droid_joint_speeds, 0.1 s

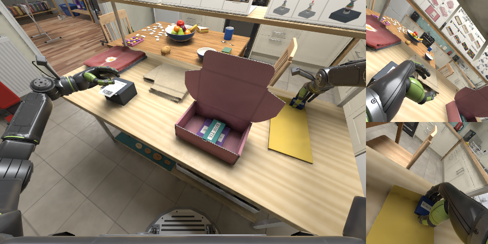R joints -66 145 1 54 138 -23 37, 612 -561 825, 0 0 -100, 77 -64 0, 49, tips 16 12 125, 21 76 126, 4 77 125, -13 77 122, -27 72 109. L joints 45 47 -22 66 123 -61 13, 600 283 965, -2 -98 -17, -100 2 0, 42, tips 15 -18 124, 24 -75 125, 6 -76 125, -10 -40 66, -22 -39 59. Torso joints 318. Base. Head 0 50. Camera 100 0 1282, 64 0 -77, 0 -100 0

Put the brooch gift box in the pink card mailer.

[0.17, -0.07, 0.11, 0.07, -0.28, -0.15, 0.12, 0.64, 0.000, 0.000, 0.000, 0.000, 0.000, 0.000, 0.000, 0.000, 0.000, 0.000, 0.000, 0.000, 0.000, 0.000, 0.000, -0.01, 0.00, 0.00, 0.00, 0.00, 0.00, -0.01, 0.56, 0.000, 0.000, 0.000, 0.000, 0.000, 0.000, 0.000, 0.000, 0.000, 0.000, 0.000, 0.000, 0.000, 0.000, 0.000, 0.004, 0.000, 0.000, 0.00, 0.00, 0.00]
